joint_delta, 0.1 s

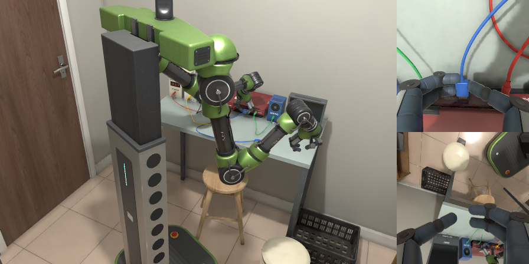R joints 35 6 137 11 -101 -163, 441 -390 199, 20 24 -95, -78 63 0, 18, tips 0 -18 130, 12 17 131, -12 17 131. L joints -9 42 52 -36 -103 -69, 705 178 33, 11 -4 -99, -26 96 -7, 12, tips 0 15 128, 12 -12 130, -12 -16 131. Torso joints 636. Base. Camera -646 -996 1003, 55 64 -53, 77 -64 2

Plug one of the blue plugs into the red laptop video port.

R499500499499500500500t500500500i500500500m500500500 L503511480501510504488t500494497i500504498m500508497 B500500500
